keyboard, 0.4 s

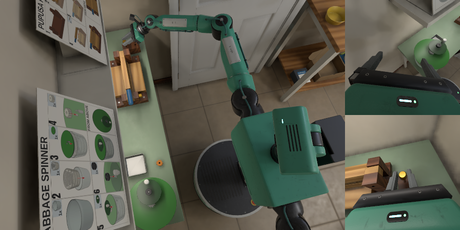R -296 1089 853, -83 53 -18, -21 1 98, 27. L -79 865 -217, -72 64 28, 52 21 83, 110. Base. Camera 1190, -2 94 34, 100 2 0

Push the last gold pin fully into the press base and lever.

R> d1 f1 s1 x27
